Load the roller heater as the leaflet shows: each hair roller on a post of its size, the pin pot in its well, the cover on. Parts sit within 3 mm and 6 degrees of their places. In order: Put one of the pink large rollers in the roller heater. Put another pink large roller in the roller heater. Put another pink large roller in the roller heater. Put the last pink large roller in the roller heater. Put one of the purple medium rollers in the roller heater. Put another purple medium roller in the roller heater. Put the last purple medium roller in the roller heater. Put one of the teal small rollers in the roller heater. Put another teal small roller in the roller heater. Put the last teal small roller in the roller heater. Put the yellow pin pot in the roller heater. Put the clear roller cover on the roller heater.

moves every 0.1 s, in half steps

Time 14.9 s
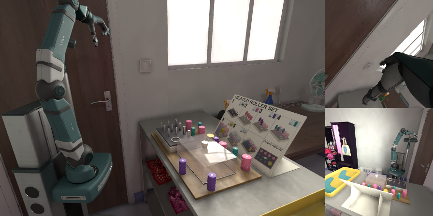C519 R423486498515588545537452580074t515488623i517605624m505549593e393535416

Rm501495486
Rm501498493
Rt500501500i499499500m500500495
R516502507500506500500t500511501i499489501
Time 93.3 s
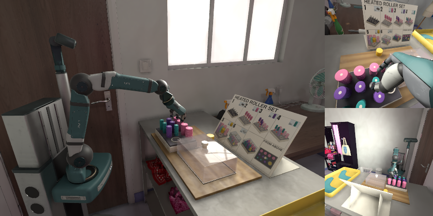C519 R520595488492587548590527467028t514517624i515577625m506544572e414535437

R526410497502502496500
R544440496502502492500
R564476495503504488500
R580514494503504484500
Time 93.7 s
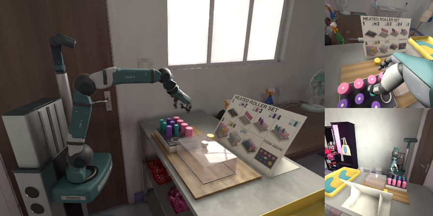C519 R528582487497587549591523466036t515512624i515581625m506544574e419536438

R590544491505504482500
R592562489505504482500
R590570489505506482500
R586574490503504482500
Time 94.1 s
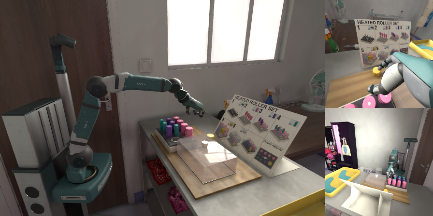C519 R547593486508585552592513463036t515512624i515581625m506544574e430540441

R583576488503504482500
R579580488503504482500
R573584488503504484500
R556576491501502488500
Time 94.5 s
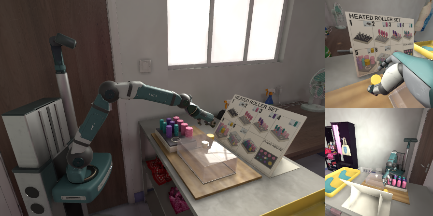C519 R563609484519583553592503461036t515512624i515581625m506544574e442546443

R534564494502502492500
R514542495
R504520496
R502504498500500498500
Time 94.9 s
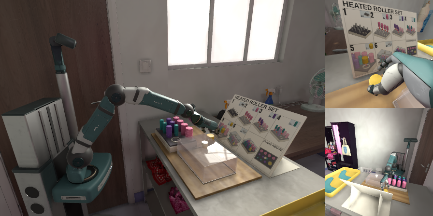C519 R568618483522582553592501461036t515512624i515581625m506544574e447549444

hold
hold
R498516498t500504500i500497500
R498530498t500508500i501493500m500500497
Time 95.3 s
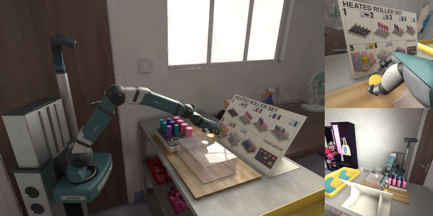C519 R568618483523582553592500461036t515512624i515581625m506544574e447549444

R500534500t500511500i500490500m500499500
R500524500t500504500i500496500m500499500
R500512500t500507499i500493499m500500499
Rt500511498i501489498m500500497
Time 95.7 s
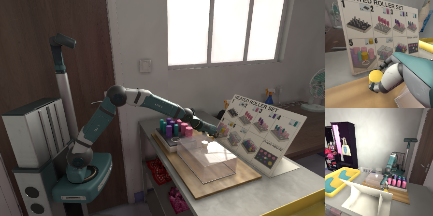C519 R568623483523582553592500461026t516518624i515575625m506543574e449550444

hold
Rt500513498i501487498m500500497
R500498500m500500497
R498474498m500500497
R494444498t500513498m500500497
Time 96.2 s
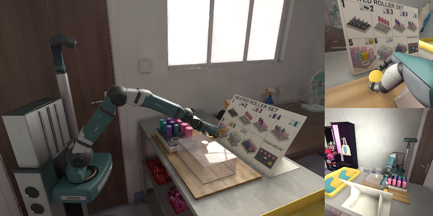C519 R568622483522582553592500461024t515519624i515574625m506543568e448550444

R484416495
R474402493m500500497
R457402490
R443406487
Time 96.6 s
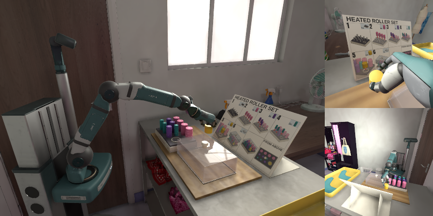C519 R564606482523582553592500461024t515520624i515574625m506543566e439544441

R429420484m500501498
R421430480
R411448477
R403464475
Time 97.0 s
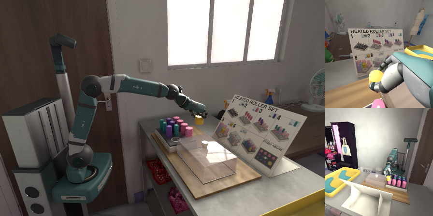C519 R547590478523582553592500461024t515520624i515574625m506544563e422537437

R397486475
R397508475
R405536477
R417560480
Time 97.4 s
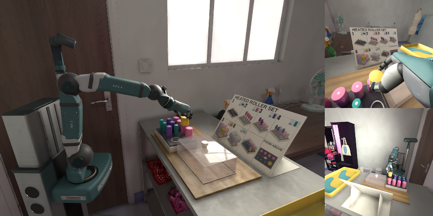C519 R526590473523582553592499461024t515520624i515574625m506544563e402534432

R439580485
R459588490
R478576495
R490556499
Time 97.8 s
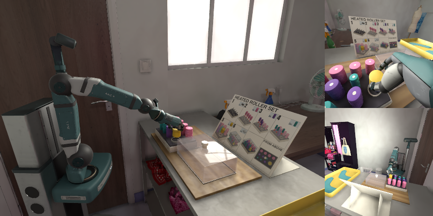C519 R517607470523582553592500461024t515520624i515574625m506544563e397534431

R496528500
R500510500
hold
hold
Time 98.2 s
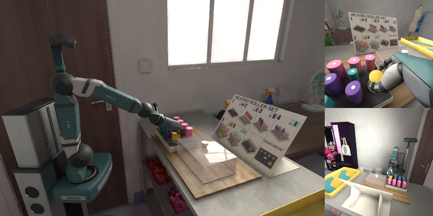C519 R516610470522582553592500461024t515520624i515574625m506544563e399534431

hold
R500500502
R502502502
R502506502
R500510500
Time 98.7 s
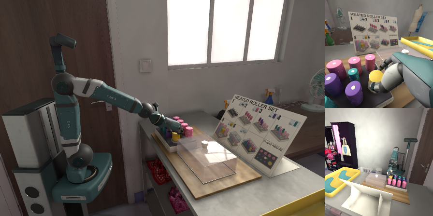C519 R517611471522582553592500461024t515520624i515574625m506544563e399534431

R498512500
R500512500t500508499i501492499
Rt500502500i500498500
Rt500498500i500502500
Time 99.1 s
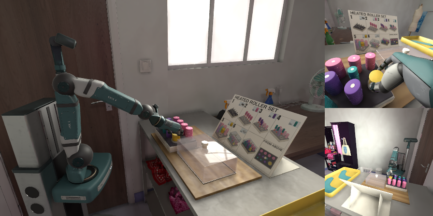C519 R517613471522582553592500461026t515518624i515575626m506544563e400534432

Rt500497500i500504500
Rt500495500i500505500
hold
Ri500502500m500499504
Rm500500506
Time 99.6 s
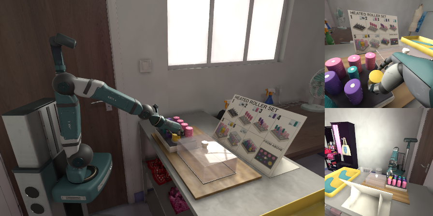C519 R517613471522582553592500461033t515514624i515580626m506544564e400534432

Rm500499507
Rm500500506
Rm500500505
hold
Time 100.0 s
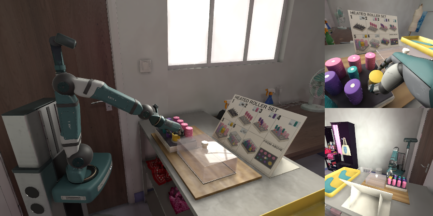C519 R517613471522582553592500461033t515514624i515580626m506543572e400534432

hold
R504472496496498500500t500501500i500499500m500500501
R511444487492496500500t501505500i501495500m500500499
R527428471484494501500t500505500m500500501
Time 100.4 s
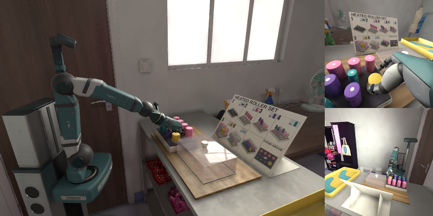C519 R517610470522583552592500462032t515514624i515579626m506543574e399534431

R544430454474490503500t501505500i501495500m500501500
R555446443468486504500t500502500i500499500m500500501
R559466437466484506500t500504499i500495499m500500499
R561482435468484506500t500499500i500501500m500500501
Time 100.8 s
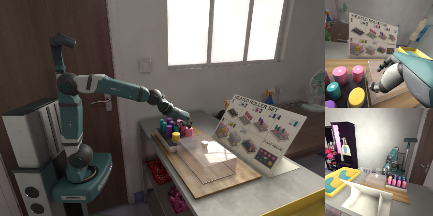C519 R527597459515593535596495471024t515519624i516574625m506544574e405534432

R561490435468482506500t500499500
R559498437468480506500m500500501
R557504437470478508500
R557510437472480507500
